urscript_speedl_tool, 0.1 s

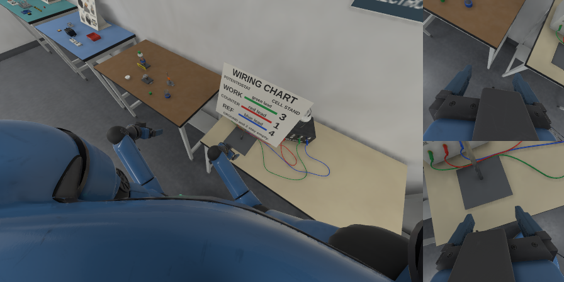R 120 785 369, 46 78 43, 69 0 -73, 94. L -324 643 430, 20 75 63, 95 0 -30, 94. Base. Camera 882, 0 87 49, 100 0 0

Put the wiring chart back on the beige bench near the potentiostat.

halt
